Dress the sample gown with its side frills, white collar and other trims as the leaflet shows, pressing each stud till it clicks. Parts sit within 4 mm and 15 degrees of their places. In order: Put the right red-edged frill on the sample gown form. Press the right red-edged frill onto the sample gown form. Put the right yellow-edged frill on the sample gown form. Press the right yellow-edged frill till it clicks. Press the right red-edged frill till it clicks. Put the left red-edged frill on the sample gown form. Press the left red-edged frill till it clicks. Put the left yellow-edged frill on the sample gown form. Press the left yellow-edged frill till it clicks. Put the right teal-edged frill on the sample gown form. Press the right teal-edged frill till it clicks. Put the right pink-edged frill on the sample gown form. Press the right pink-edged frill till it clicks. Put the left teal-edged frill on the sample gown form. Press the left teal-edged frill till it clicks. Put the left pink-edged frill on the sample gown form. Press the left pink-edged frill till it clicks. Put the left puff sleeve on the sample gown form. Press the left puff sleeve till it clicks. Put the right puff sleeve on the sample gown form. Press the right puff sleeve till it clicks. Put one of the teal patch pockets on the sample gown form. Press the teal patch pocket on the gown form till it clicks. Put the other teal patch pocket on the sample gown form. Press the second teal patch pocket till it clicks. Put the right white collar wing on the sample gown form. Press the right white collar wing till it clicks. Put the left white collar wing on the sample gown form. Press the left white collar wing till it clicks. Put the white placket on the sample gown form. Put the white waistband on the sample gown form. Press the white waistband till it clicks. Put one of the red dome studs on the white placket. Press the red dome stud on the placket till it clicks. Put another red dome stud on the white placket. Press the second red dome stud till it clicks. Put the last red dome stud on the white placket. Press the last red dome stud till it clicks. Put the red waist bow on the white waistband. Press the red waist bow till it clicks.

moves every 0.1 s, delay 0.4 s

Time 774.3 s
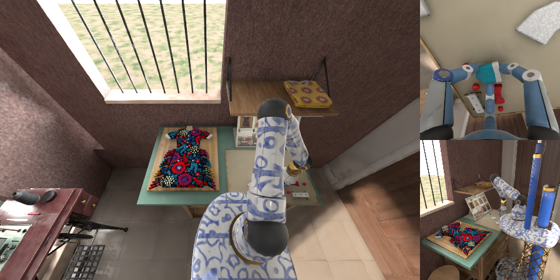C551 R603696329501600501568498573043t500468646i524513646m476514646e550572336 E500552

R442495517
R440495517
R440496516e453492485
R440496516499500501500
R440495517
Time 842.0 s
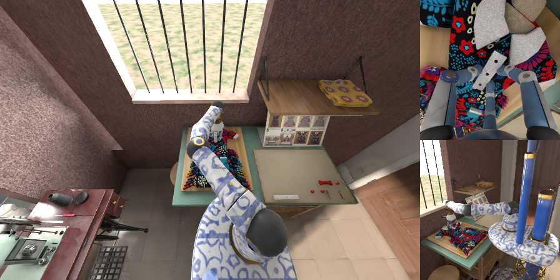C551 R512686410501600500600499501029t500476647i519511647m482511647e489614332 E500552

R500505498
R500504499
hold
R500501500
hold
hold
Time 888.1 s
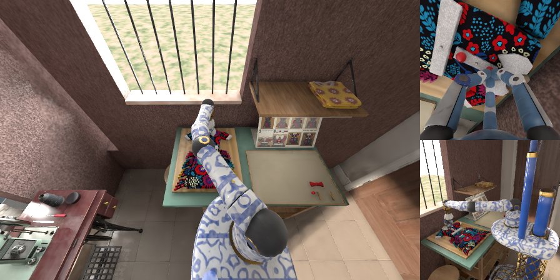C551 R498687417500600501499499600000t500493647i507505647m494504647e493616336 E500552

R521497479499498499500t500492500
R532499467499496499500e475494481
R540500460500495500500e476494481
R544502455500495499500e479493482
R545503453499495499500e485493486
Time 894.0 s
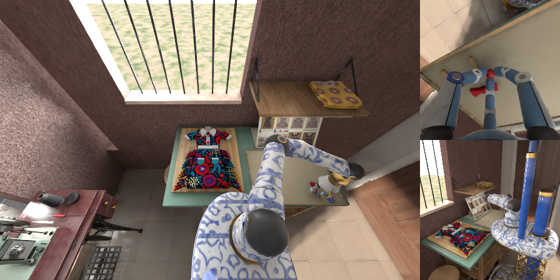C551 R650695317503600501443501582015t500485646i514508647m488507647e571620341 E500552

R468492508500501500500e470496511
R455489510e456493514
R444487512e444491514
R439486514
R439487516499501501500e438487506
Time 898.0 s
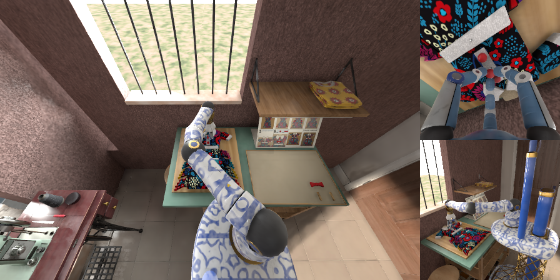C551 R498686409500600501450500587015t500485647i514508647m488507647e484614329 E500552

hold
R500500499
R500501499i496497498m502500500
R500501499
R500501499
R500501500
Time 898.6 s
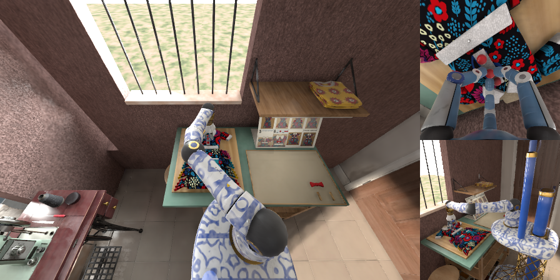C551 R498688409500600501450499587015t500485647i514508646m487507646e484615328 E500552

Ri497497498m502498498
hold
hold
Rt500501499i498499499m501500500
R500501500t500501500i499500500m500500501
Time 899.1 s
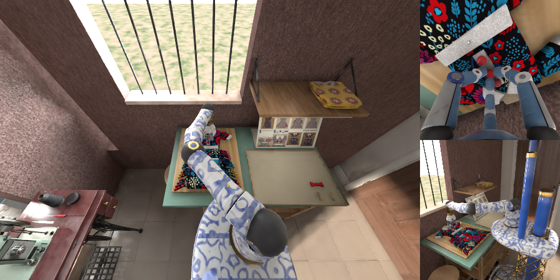C551 R498688408500600501450499587015t500485647i514508646m487507647e484615328 E500552

Rt500499500i501501500m499501501
R500499500t500498500m498501500
R500496500t500497500i502501500
R500494500m498501500
R500493500t500499500m498502500
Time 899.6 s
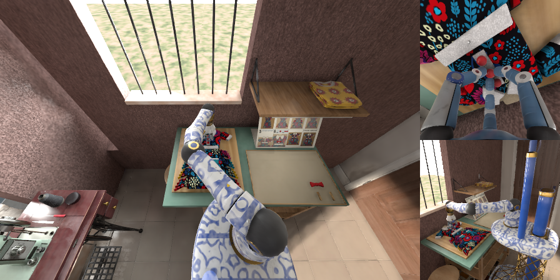C551 R498689408500600501450499587016t500484647i514508647m487507647e484615328 E500552

R500493500
R500495500m499501500
hold
hold
hold
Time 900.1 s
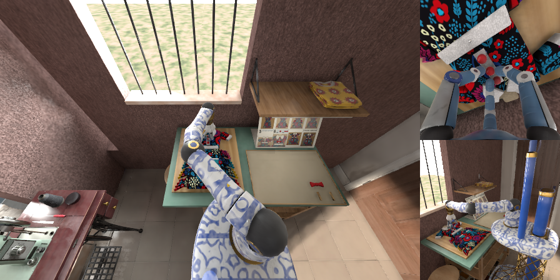C551 R498686408500600501450499587021t500481647i516510647m485509647e484614328 E500552

Rt500505500i496497500m505497500
hold
Rt500505500i495497500m505497500
Rt500505500i495497500m505497500
Rt500505500i495498500m505497500
Rt500505500i495497500m505497500
Rt500505500i495497500m505497500
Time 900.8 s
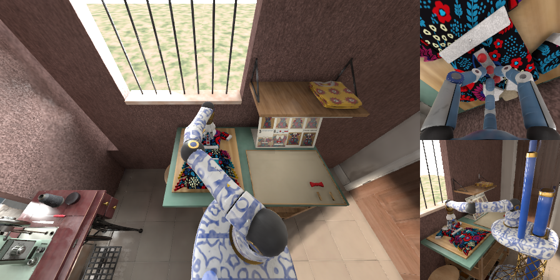C551 R498686408500600501450499587015t500485647i514508647m487508647e484613328 E500552

Rt500505500i495497500
R500502500t500508496i490495494m510494494
R500505500t500506497i493496496m508495496
R500508500
R501512500t500508496i491495495m510494494e501510501
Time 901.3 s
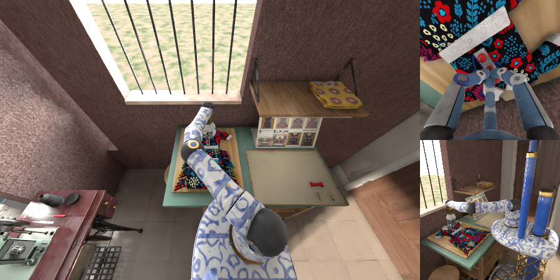C551 R498686408500600501450499587001t500492647i508504647m493504648e484613328 E500552

R501514500
R501513500
Rt500507497
R501513500499500499500
hold
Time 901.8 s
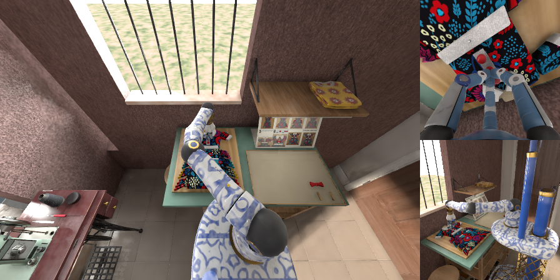C551 R498687409500600502450498587000t500493647i507504647m494504648e484615329 E500552

hold
R501505500500500500500t500505497i492495496m508495495
R501499500t500496499i501500498m499500498
R502495499t500486500i510506500m489506499
R505492496t500484500i513508500m486508499
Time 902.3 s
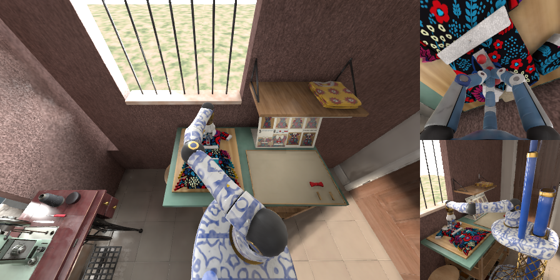C551 R498687409500600502450499587000t500494647i507504647m494504648e484615329 E500552

R514492488
R525495479
R538497468499501499500e486497487
R546499461e487497487
R550500458e490495489
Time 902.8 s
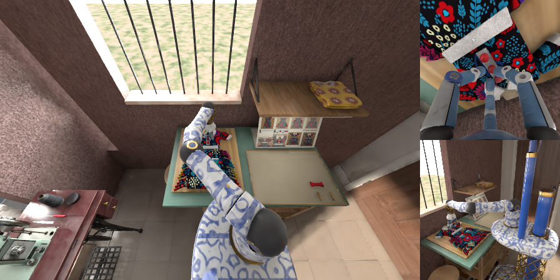C551 R499684407500600502450498586022t500480647i516510647m484509646e483613327 E500552

R551500457e494495493
R553500456e499497499
R554500457e504496504
R555501460e511498511
R557502462e515501515
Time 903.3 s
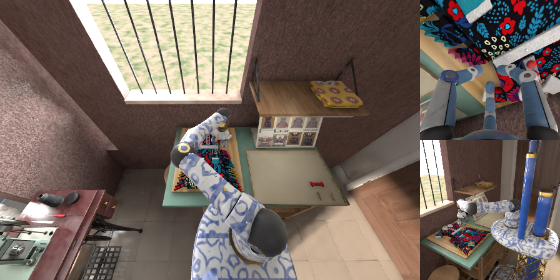C551 R521683389500600502451498587031t500477647i520512647m480512646e476609321 E500552

R558502465499501500500e522502521
R558503466e527503524
R559503467e533502526
R559503467e536503526
R559503468e544506527
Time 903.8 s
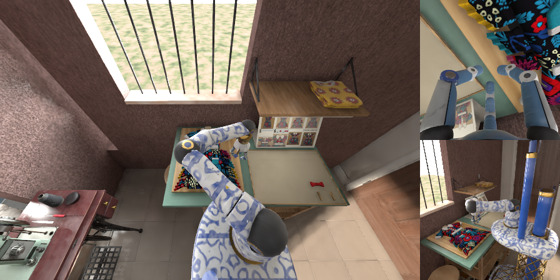C551 R549684368500600502451499587031t500477647i520512647m480512646e479608324 E500552

R560504471e549507526
R561505473e554508524
R562505474499501499500e558509520
R562505475e560509516
R562506477e563508512
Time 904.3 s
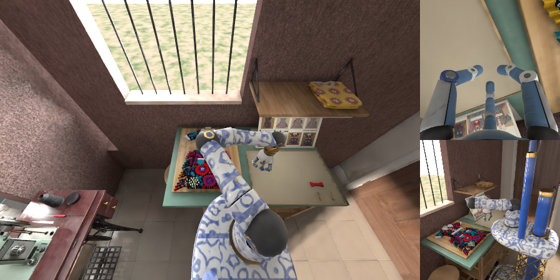C551 R580687351500600501451499587031t500477647i520512647m480512646e498610338 E500552

R563505480e564507506
R564507483
R565508487e566511495
R565508490500501500500e564511490
R561508492e558509486
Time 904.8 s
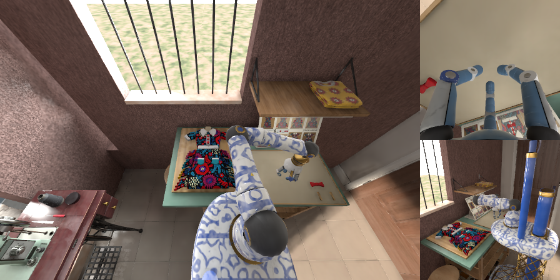C551 R612688338500600500452500588031t500477647i520512647m480512646e529613347 E500552

R555507494e551507484
R541504496e536505486
R525503498
R512501500
hold
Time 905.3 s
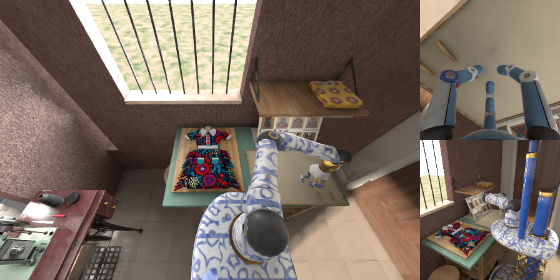C551 R645692331499600499452500588031t500477647i520512647m480512646e563618344 E500552

R500499501501500499500
hold
hold
R500506500
R500513500500499500500
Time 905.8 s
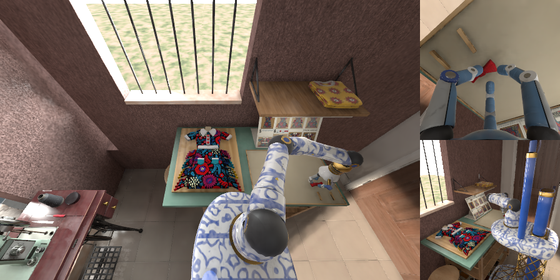C551 R654694330499600499452500588031t500477647i520512647m480512646e575619339 E500552

R500516500
R499515500501499500500
R499509500
hold
hold
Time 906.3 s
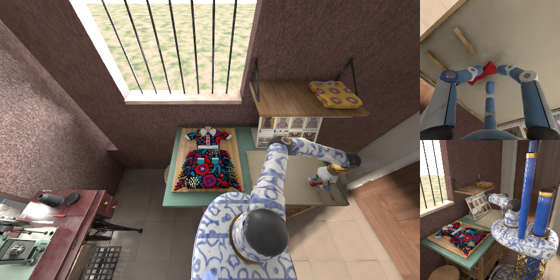C551 R654697330500600500452500588031t500477647i520512647m480512646e575620339 E500552

Rt500504500i496497500m503498500
hold
Rt500504500
Rt500504500i496497500m503498500
Rt500504500i496497500m503498500
Rt500499500i500499500m503498500
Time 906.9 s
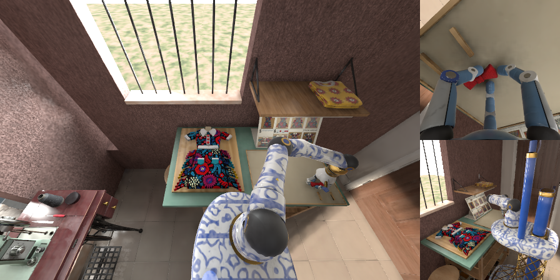C551 R654699330500600501451500587028t500478646i519512647m481511646e575622339 E500552

Rt500502499i497498498m502499499
Ri496498498m502498499
R500500500t500503499m502499499
R499495501i497498499e498500501
R499491501e498499501
R500488500
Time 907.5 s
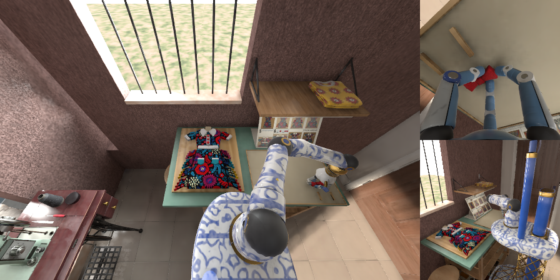C551 R654699330500600501451500587022t500480646i516510646m484509646e575621339 E500552

R500490499
hold
hold
hold
R494499503
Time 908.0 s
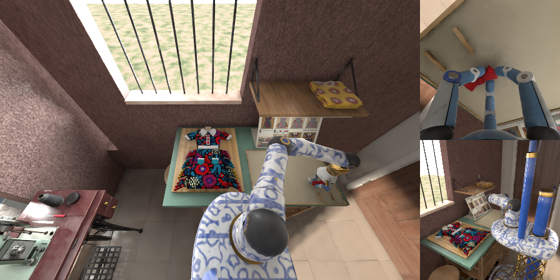C551 R654696330500600501451499587022t500481646i516510646m484509646e574621339 E500552

R485498506
R470497511
R457497516e458499515
R447497520499500500500e448500515
R443496521e443496513
R441496522e441494509
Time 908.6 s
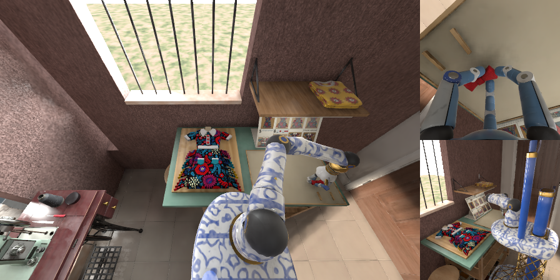C551 R651695331500600501451499587022t500481646i516510646m484509646e571620341 E500552

R440496522e442494504
R441494522499501501500e443492499
R441496522e444492496
R442497522e446492492
R441496522e446494488
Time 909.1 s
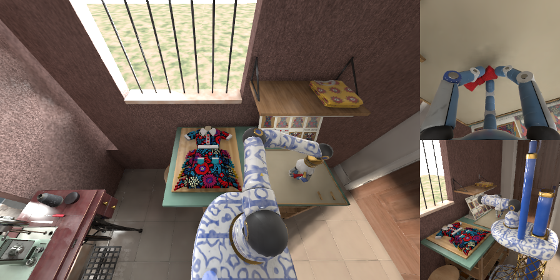C551 R625692341501600501451500587022t500481646i516510646m484509646e544616347 E500552

R441494522e448493484
R441496522500501501500e450493481
R441496522e455493479
R442496522e457494477
R442495522e461495475
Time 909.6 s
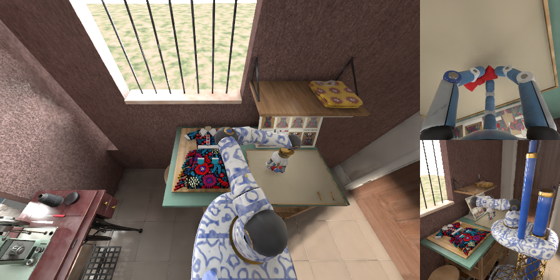C551 R594691353501600501452500588022t500481646i516510646m484509646e514613344 E500552

R442495522500501501500e466494476
R442497522e468497475
R442495522e471494475
R441497522e476497477
R442495522e480496479
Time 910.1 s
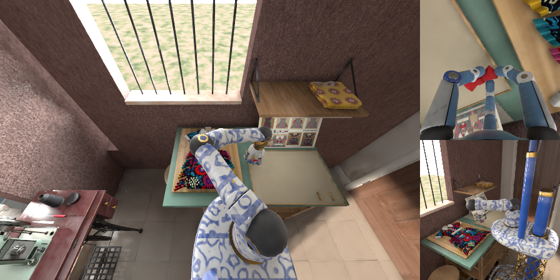C551 R563689365500600501453500588022t500481646i516510646m484509646e490611333 E500552

R442495522500501501500e483497481
R442496521e487499485
R442496522e490501488
R442496522e492502490
R446496520e495502494
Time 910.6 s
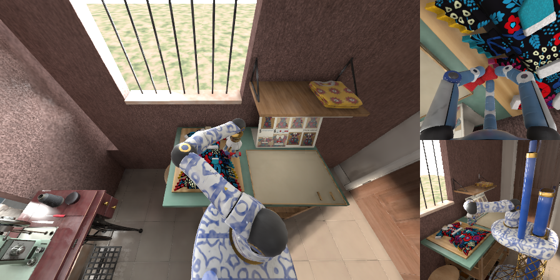C551 R533686377500600500454500589022t500481646i516510646m484509646e476609320 E500552

R451497518
R464498514
R478498509
R490499504
hold
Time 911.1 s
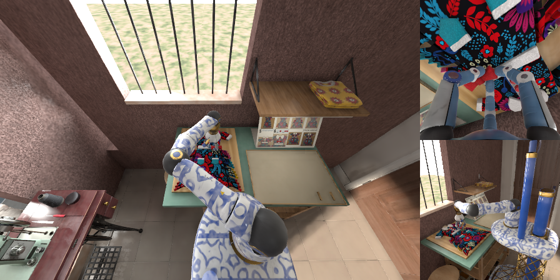C551 R503684388500600500455500589022t500481646i516510646m484509646e471610314 E500552

hold
Ri498497499m502498498
R501499500500501500500
hold
hold
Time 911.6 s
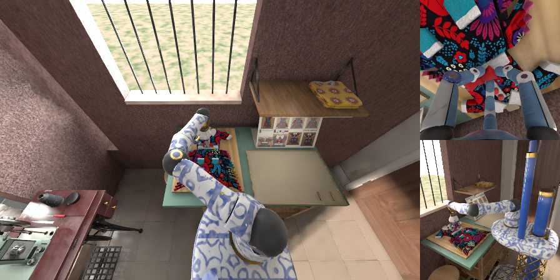C551 R492684392499600500455500589022t500481646i516510646m484509646e471609314 E500552

R500500500
R500501500
R500504500500500499500
R499507499500501498500
R499507499
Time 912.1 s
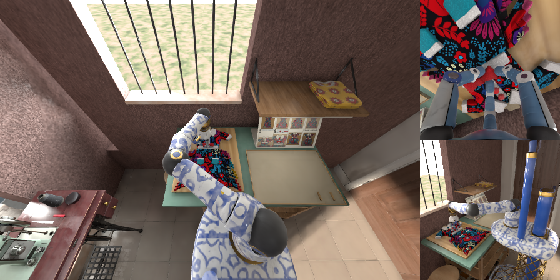C551 R492684392499600500456499590021t500481646i516509647m484509645e471609314 E500552

R499506500501501500500
R500503500
hold
hold
hold
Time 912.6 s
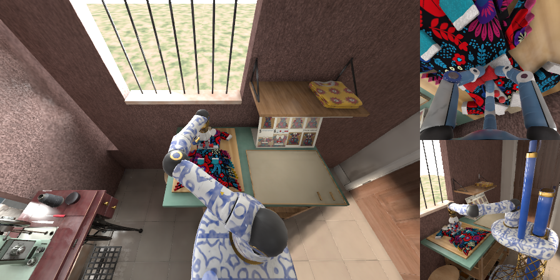C551 R492686392501600500456500590021t500481646i516509647m484509645e470611314 E500552

R501502500t500501500i498499500m501499500
R501503500t500499500i499500500m501500500
Ri501500500m499501500e500506501
R500498500t500498500i502501500m498501500
R500491500
R502484500500500499500
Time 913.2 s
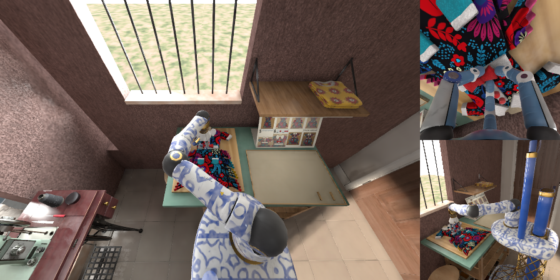C551 R492687392500600501457499590022t500480647i516509647m484509646e470611314 E500552

R512484500499500494500t500499500i502501500
R522489499499500489500m499501501
R525493499499500488500
R522495499499500490500m499501501e500508500
R514499500499500493500e501508502
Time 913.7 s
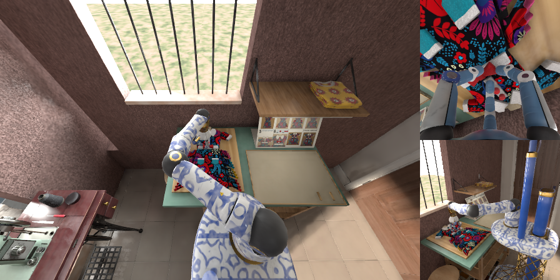C551 R492684392502600501457500590026t500478647i518510647m482510646e470611313 E500552

R507503500m499500500e500507501
R502505500
R501506500
R500507500
R500508500
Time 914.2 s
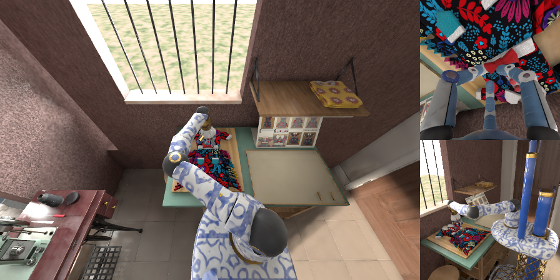C551 R503681391518598499458509590029t500477647i520511647m481511647e470612314 E500552

R500510500
R501513500
R502513500i503502502
Ri506504504
Ri509506506
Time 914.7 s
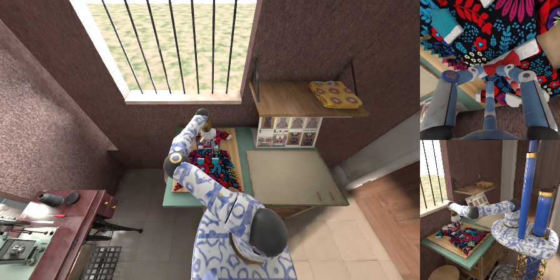C551 R503684392518598499457509590028t500478647i518510646m480511647e470614314 E500552

Ri510506507
Ri511507507
R502510499i512508508
R502512499i513509508
R502513500i515510509
Ri517510509
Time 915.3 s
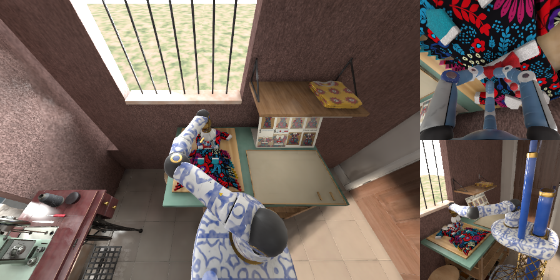C551 R503686392517598500457508590025t500478647i514508642m480511647e470615315 E500552

Ri519512510
Ri521513510
R503511499t500497500i525516510m498501500
R501505500t500492500i532520509m493504500
R500499500500500500500t500487500i540524507m488507500e499502499
R499497501t500484500i547529503m486508500
R497496500500500499500i547529499
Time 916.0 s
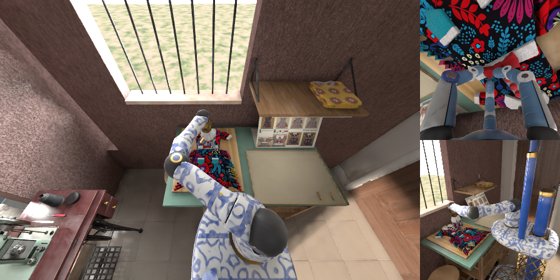C551 R502686392517599500457508590024t500478647i513507642m480511647e470615315 E500552

R498496499i540524496
R499494499i519511496
R498487499i490494500m499501500
R495481499500500500500i475485502
R490475499500500502500i476485501e499486498
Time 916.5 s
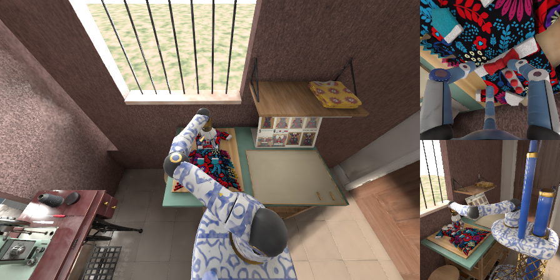C551 R503683392517599500458507590071t500460647i545527649m467519647e470614314 E500552

R486471499500500504500i485491500e499484497
R484468498500500505500e499482496
R483468498500500505500i497498500e500481497
R483468499500500505500
R483468499500500505500
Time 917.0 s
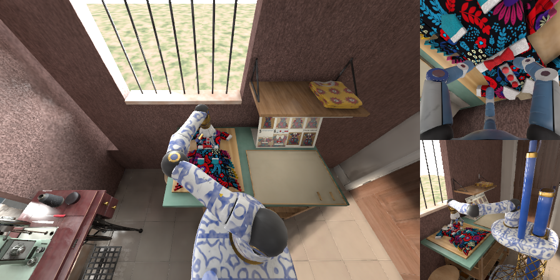C551 R500675391516599500458507590073t500458647i543525647m464521647e470609313 E500552

R483467498500500505500
R483468498500500505500e503482499
R484470498500500504500e503484499
R486473499500500503500e503487499
R490480499500500503500
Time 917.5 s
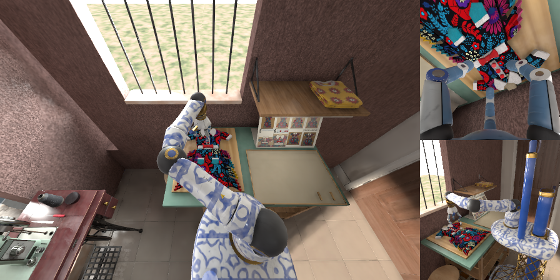C551 R492660390508600500457504590067t500458647i537521647m464521647e470598311 E500552

R494488499
R497494500
R499498500
hold
hold
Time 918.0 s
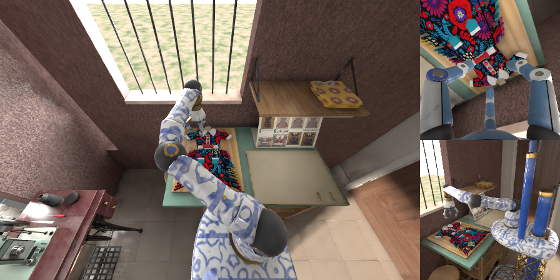C551 R484644389501600501457500590067t500458647i536521647m464521647e471590309 E500552

hold
hold
hold
hold
hold
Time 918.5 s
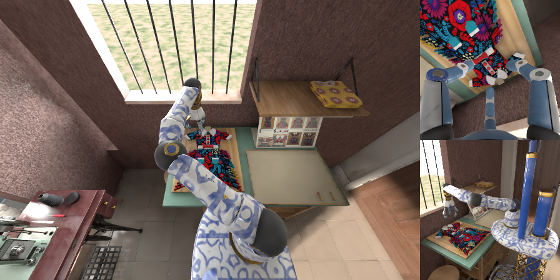C551 R483642389500600500457500590067t500458647i536521647m464521647e471589309 E500552

hold
hold
hold
hold
